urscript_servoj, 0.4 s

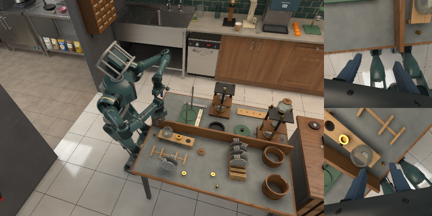R joints 106 44 -94 113 103 -92 108, 406 -158 280, 0 -1 -100, -63 -78 1, 45. L joints 109 36 -96 128 -75 85 -109, 317 96 269, 1 0 -100, -33 -94 0, 64. Torso joints 397. Base. Camera 772 -1078 1480, -24 65 -73, 95 30 -5
servoj([1.8419, 0.7616, -1.6464, 1.9657, 1.7916, -1.6076, 1.8787]) # right
rq_move(151) # right
servoj([1.9091, 0.6315, -1.6734, 2.2320, -1.3013, 1.4825, -1.9032]) # left
rq_move(107) # left
set_torso([0.397])
set_base([0.000, 0.000, 0.0000])

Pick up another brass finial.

servoj([1.6987, 0.5824, -1.7250, 1.6796, 1.6583, -1.4764, 1.9496]) # right
rq_move(137) # right
servoj([1.7685, 0.3387, -1.7751, 2.0838, -1.4796, 1.3510, -1.7372]) # left
rq_move(126) # left
set_base([0.000, 0.000, -0.0001])
